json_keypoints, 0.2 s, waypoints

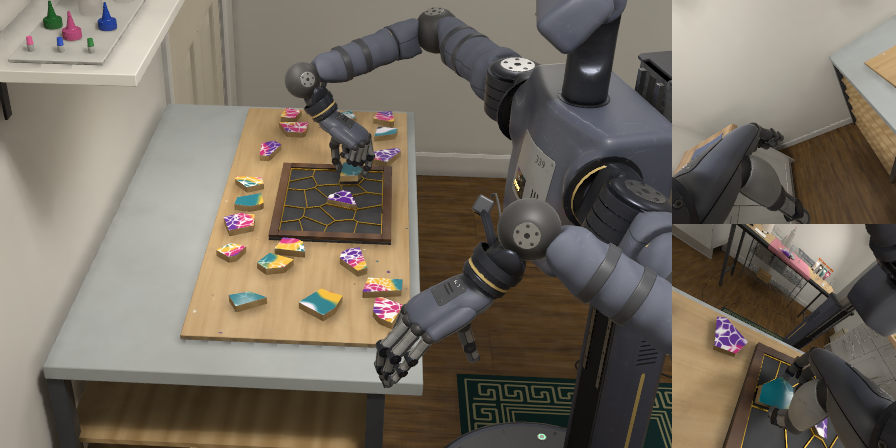R 332 -451 885, 0 0 -100, -87 49 0, 25, tips 15 19 124, 15 73 125, 6 45 63, -10 42 56, -22 41 51. L 421 384 1079, 0 0 -100, -100 0 0, 96, tips 15 12 123, 21 -106 124, 4 -106 125, -13 -107 122, -28 -104 102. Base. Camera 726 1244 1867, -17 -82 -54, -98 20 1
{"right": {"points": [332.6, -451.2, 1004.8, 352.0, -462.5, 884.8, 312.8, -440.3, 884.8], "thumb": [14.9, 19.0, 124.2], "index": [14.5, 73.5, 125.1], "middle": [6.3, 44.8, 62.8], "ring": [-9.9, 42.2, 56.1], "little": [-21.8, 41.4, 50.6]}, "left": {"points": [421.5, 384.4, 1199.4, 363.4, 384.5, 1079.5, 479.4, 384.5, 1079.3], "thumb": [15.0, 12.0, 123.1], "index": [21.1, -105.7, 124.2], "middle": [4.0, -106.2, 125.3], "ring": [-12.5, -106.9, 121.5], "little": [-28.1, -104.4, 102.2]}, "base": [0.0, 0.0, 0.000]}

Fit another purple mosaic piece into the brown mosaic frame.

{"right": {"points": [333.0, -451.1, 997.3, 346.0, -458.6, 877.3, 319.6, -443.8, 877.3], "thumb": [14.9, 27.0, 123.2], "index": [15.5, 64.5, 124.1], "middle": [6.3, 44.8, 62.7], "ring": [-9.9, 43.2, 56.1], "little": [-21.1, 40.5, 51.3]}, "left": {"points": [422.0, 384.4, 1199.3, 364.0, 384.4, 1079.3, 480.0, 384.4, 1079.2]}, "base": [0.2, 0.0, 0.000]}
